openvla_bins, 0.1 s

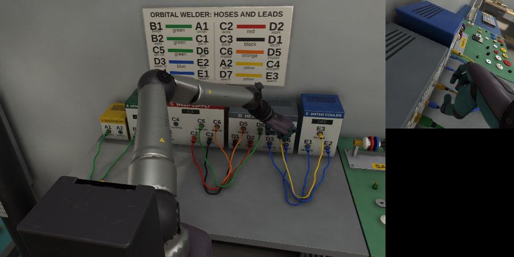R 323 28 1171, 11 64 76, 98 7 -20, 15, tips 17 26 107, 18 68 108, 7 44 74, -10 41 66, -22 40 59. Base. Camera 761, -5 -85 -53

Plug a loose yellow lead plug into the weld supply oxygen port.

112 135 117 127 125 128 42 128 128 128 128 128 128 128 128 128 128 128 128 128 127 129 128 128 128
